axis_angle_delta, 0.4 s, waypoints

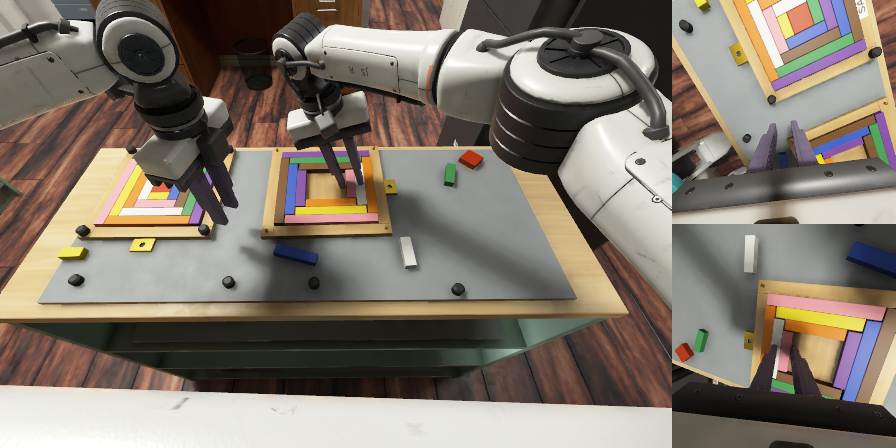R 552 -15 38, 2 -28 -96, -5 96 -28, 26. L 435 198 81, 0 0 -100, 97 -24 0, 26. Base. Head 2 55. Camera 142 2 462, 58 2 -82, 3 -100 0

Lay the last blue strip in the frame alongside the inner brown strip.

right position: 0.1 -0.4 1.3; rotation: 0.90 0.04 -0.43 1.1
left position: -1.1 -2.8 -0.7
base: 0.0 0.0 0.0
